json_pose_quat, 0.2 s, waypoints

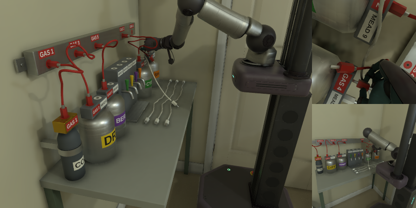R 634 -259 237, 48 -84 -25, 87 50 1, 4, tips 17 33 107, 18 58 108, 6 45 63, -10 43 56, -22 42 51. Base. Camera 250 1084 508, 22 -88 -41, -97 -24 0
{"arm": {"position": [0.634, -0.259, 0.237], "rotation": [0.530, 0.398, 0.684, -0.304], "gripper": 0.004, "thumb": [0.017, 0.033, 0.107], "index": [0.018, 0.058, 0.108], "middle": [0.006, 0.045, 0.063], "ring": [-0.010, 0.043, 0.056], "little": [-0.022, 0.042, 0.051]}, "base": [0.000, 0.000, 0.000]}

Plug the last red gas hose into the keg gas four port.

{"arm": {"position": [0.635, -0.259, 0.232], "gripper": 0.000, "thumb": [0.019, 0.045, 0.100], "index": [0.021, 0.046, 0.101], "ring": [-0.010, 0.043, 0.055], "little": [-0.022, 0.042, 0.050]}, "base": [0.000, 0.001, 0.000]}
